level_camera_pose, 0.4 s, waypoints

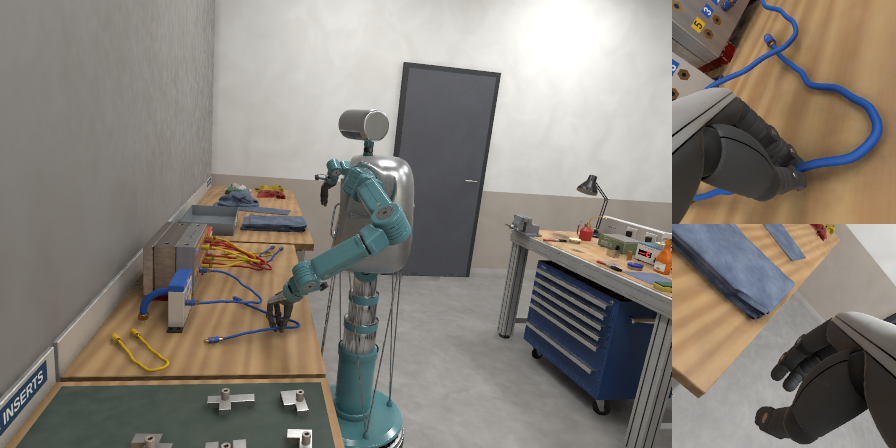R -27 395 2263, 0 100 0, -21 0 98, 28, tips 15 25 124, 21 69 125, 4 68 125. L -123 612 1250, 0 100 0, 80 0 -60, 0, tips 15 -38 125, 21 -49 125, 5 -51 126. Base. Camera 633, 2 22 98, 100 -8 0
R493599816500600500479500598028t500500500i500500500m500500500 L469653563500600500580500440000t500500500i500500500m500500500 B500500500

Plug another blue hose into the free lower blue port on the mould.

L469653560499600500583500444000t507456475i497527485m500516491
